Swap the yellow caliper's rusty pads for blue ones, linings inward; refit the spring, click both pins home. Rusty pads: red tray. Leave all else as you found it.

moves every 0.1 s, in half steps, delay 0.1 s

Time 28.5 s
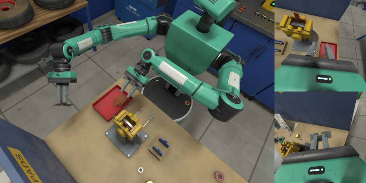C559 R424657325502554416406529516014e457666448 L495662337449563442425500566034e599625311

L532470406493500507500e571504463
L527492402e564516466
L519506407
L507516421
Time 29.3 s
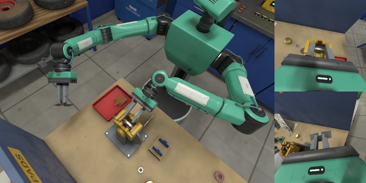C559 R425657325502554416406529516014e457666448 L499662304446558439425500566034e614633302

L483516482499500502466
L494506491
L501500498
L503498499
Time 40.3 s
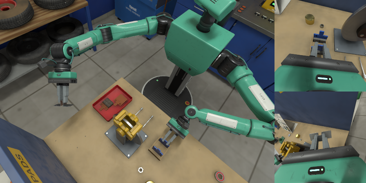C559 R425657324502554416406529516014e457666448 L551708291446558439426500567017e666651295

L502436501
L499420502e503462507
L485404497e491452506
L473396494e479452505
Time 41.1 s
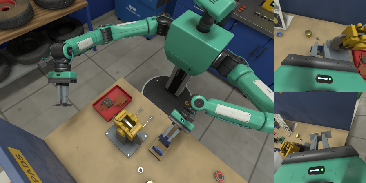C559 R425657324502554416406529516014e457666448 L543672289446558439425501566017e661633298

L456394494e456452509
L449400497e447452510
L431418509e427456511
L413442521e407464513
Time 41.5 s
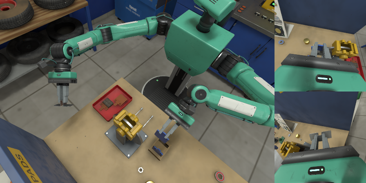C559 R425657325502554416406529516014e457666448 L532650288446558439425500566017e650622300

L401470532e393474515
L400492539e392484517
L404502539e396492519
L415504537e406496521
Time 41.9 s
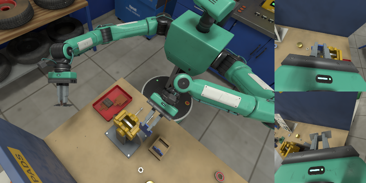C559 R424657325502554416406529516014e457666448 L510646295446558439425500566017e627617304

L439502526e433500518
L464500517
L487498508
hold
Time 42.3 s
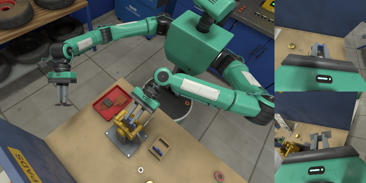C559 R424657325502554416406529516014e457666448 L498646300446558439425500566017e617617307

hold
hold
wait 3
L506496499
hold
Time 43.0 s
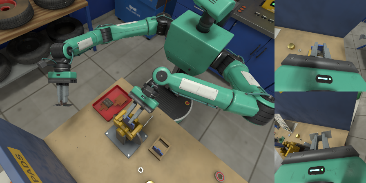C559 R424657325502554416406529516014e457666448 L498646300446558439425500566017e618617307

hold
hold
L493500507502500501500
L483502510
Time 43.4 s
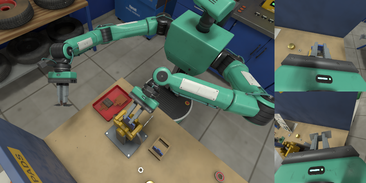C559 R425657325502554416406529516014e457666448 L498646299446558439425500566017e617617307

L487506508
L497506505500502500500
L503508502
L506510502
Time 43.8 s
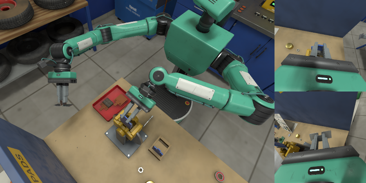C559 R424657325502554416406529516014e457666448 L495648301445558440426500567017e615618307

L503514499
L501518498
L502522501
L503524502
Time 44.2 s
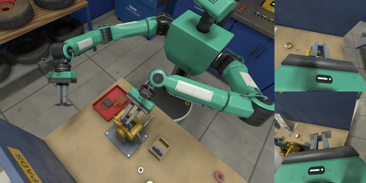C559 R424657325502554416406529516014e457666448 L495652300445558440426500567017e615620306

L503530502
L504538501e493516496
L504542501e493516496
L504538501
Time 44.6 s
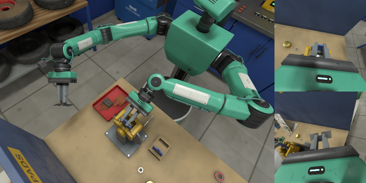C559 R424657325502554416406529516014e457666448 L495660301445558440426499567017e614623305

L504526501
L504516501
L504508501
hold
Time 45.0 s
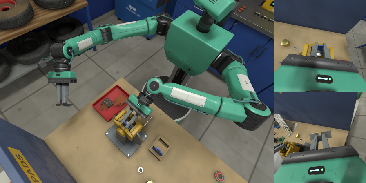C559 R424657325502554416406529516014e457666448 L495666301445558440426499567017e614626304

hold
L503500499500500500517
hold
hold
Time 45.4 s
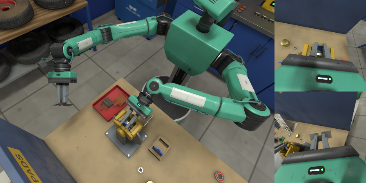C559 R425657325502554416406529516014e457666448 L495666300445558440426500567034e614626304

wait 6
L501496503
hold
L502498501
hold
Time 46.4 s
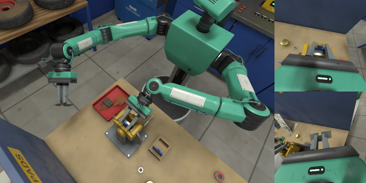C559 R425657325502554416406529516014e457666448 L495666301445558440426500567034e614626305

L506496502500500500506
L514486512
L526476522
L544468527505500496500
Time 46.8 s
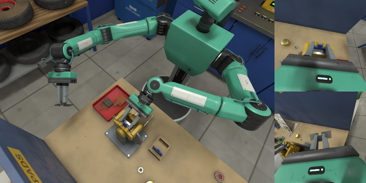C559 R424657325502554416406529516014e457666448 L498664303445558440426500567040e615624304

L563468521510498492500
L583480495516498487500e563484489
L594498471522500478500
L597504456527500475500
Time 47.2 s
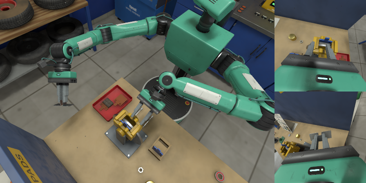C559 R425657325502554416406529516014e457666448 L514660303452569446425500567040e628621302

L596510454528500473500
L588518455528500473500
L574526461527500475500
L559538465527500475500
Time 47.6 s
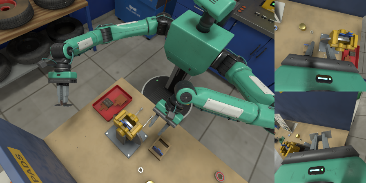C559 R425657325502554416406529516014e457666448 L532664293467587463426500567040e642625299

L547548469527500475500e504520493
L534560470528500473500
L525564473527500475500
L518574476527500475500
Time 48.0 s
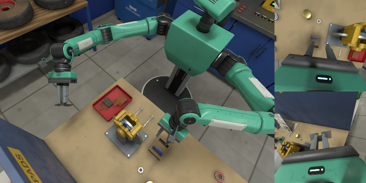C559 R425657325502554416406529516014e457666448 L540676287484597482426500567040e642630297

L516576477527500475500
L512580482521502480500
L508578488514502486500
L506562494507500493500
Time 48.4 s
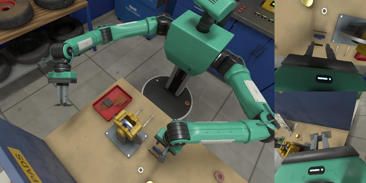C559 R425657324502554416406529516014e457666448 L542694282499600499427500568040e635639296

L503538499
L503516502500500500500
hold
hold
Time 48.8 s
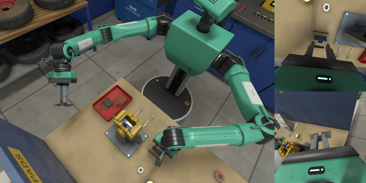C559 R425657325502554416406529516014e457666448 L543699282500600500427500568040e635641295

L502512504500498500500
L504528505e496506499
L505542503500498500500e497514498
L505542503
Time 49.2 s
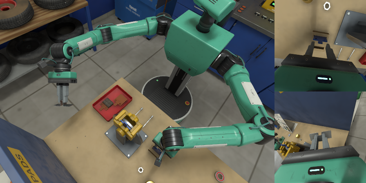C559 R425657325502554416406529516014e457666448 L543704283501600500426501567040e635642295

L503536502
L501524503500500500460
L501512503
L502504501
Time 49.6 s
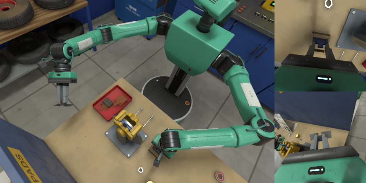C559 R425657325502554416406529516014e457666448 L543711283501600500426501567017e635645295

hold
hold
hold
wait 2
L502484501
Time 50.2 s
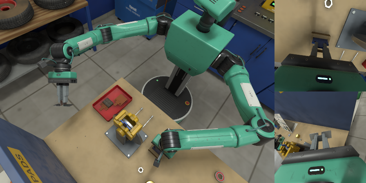C559 R425657325502554416406529516014e457666448 L543711283500600500426500567017e635645295

L502464501
L501442503499500502500
L501428503499504502500
L498420503500522500500
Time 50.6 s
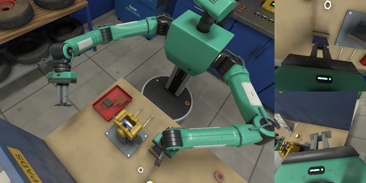C559 R425657324502554416406529516014e457666448 L543701283500600500426500568017e636641295

L494418506500544500500
L490422508500564500500
L487424508500576500500
L486424510500582500500e476474510
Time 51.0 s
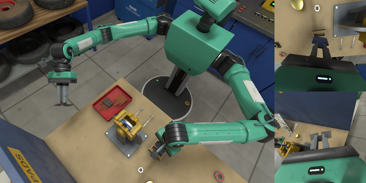C559 R425657325502554416406529516014e457666448 L541684284500600500462500592017e633636297

L488424511500582500500e475470512
L488424511500582500500
L486424510500582500500
L486426510500582500500
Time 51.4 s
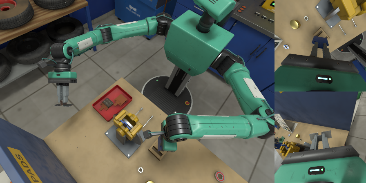C559 R425657325502554416406529516014e457666448 L538668286500600500522500598017e629630299

L487426508500582500500
L485430512500582500500
L483434515500582500500e466472518
L478444519500582500500e464460524
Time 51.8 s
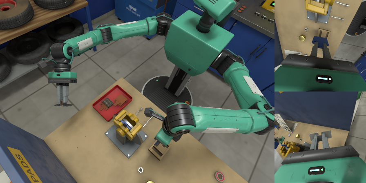C559 R425657324502554416406529516014e457666448 L534654288500600500574499568017e623625302

L471454522500582500500e459468525
L465464527500582500500e456484523
L459474533500582500500e453480527
L455484535500582500500e451482527
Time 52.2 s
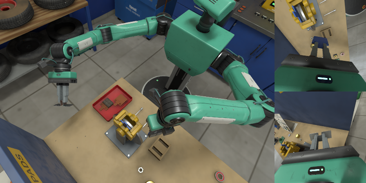C559 R425657325502554416406529516014e457666448 L526647294500600501599499513017e615618307

L450492539500582500500e444496525
L442498543500582500500e438506528
L437502544500578500500
L436506546500566500500
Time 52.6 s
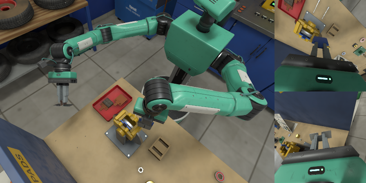C559 R425657325502554416406529516014e457666448 L514646302501600500589500455017e602618313

L441510542499550502500
L457508532499530502500
L475504519500514500500
L490500508
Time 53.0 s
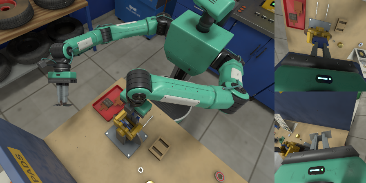C559 R424657325502554416406529516014e457666448 L503648309501600500575500434017e592619318

hold
L504498501
hold
hold
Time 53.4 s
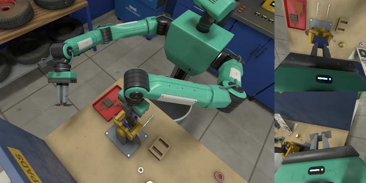C559 R424657325502554416406529516014e457666448 L503649309501600500575500434017e592619319

hold
hold
hold
L506496499
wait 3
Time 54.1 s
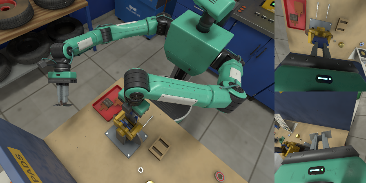C559 R424657325502554416406529516014e457666448 L503649309501600500575500434017e592619319

L504504501501502503500
L504510501501504503500
L504512501
L503512502
L505514503
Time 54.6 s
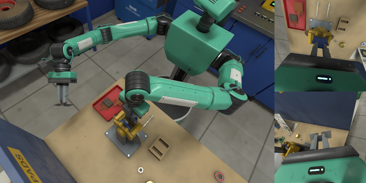C559 R425657325502554416406529516014e457666448 L503651309499600500574501433017e593621317

L505518503
L505520503
L503524502
L504532501
